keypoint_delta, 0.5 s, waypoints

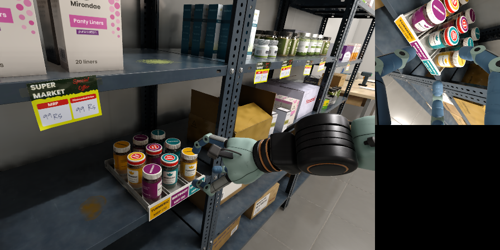R 61 286 413, -60 58 55, 37 -40 84, 68, tips 0 -42 146, 36 21 146, -36 21 146. Base. Camera 1295, 3 40 91, 100 -8 0

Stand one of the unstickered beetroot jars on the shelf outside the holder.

R432485516489490506502487509t500500500i500500500m500500500 B500500500
